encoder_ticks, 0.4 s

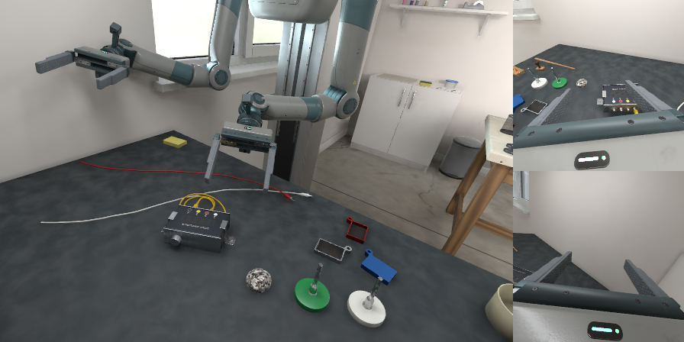R joints 9 -3 12 101 66 -56 107, 692 -135 314, 78 63 -7, 63 -76 17, 128. L joints -13 2 -20 109 121 63 72, 512 262 133, 73 53 -44, 61 -79 6, 128. Torso joints 915. Camera 901 637 482, -67 -55 -50, -67 74 9
2152,2013,2186,3200,2798,1406,3265,128,1902,2069,1820,3283,3422,2759,2863,128,915

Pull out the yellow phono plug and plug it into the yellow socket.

2152,2014,2186,3199,2799,1407,3264,128,1969,1991,1772,3162,3489,2818,2808,128,916
